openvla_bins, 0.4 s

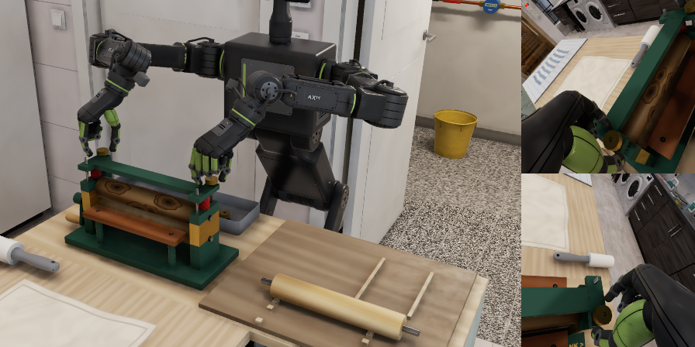R -370 -57 1446, 2 93 37, -87 20 -45, 24, tips 15 20 124, 15 73 126, 6 43 74, -10 41 63, -22 40 58. L -106 10 1324, -8 89 45, 85 -17 49, 24, tips 15 -20 125, 15 -74 125, 6 -44 74, -10 -41 65, -21 -39 59. Base. Camera 1648, 3 -90 -42

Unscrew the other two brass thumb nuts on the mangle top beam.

129 127 128 135 135 140 61 128 128 128 128 128 128 128 128 129 128 127 130 128 128 129 128 128 128 122 143 125 62 128 128 128 128 128 128 128 128 128 128 129 128 128 128 128 128 128 128
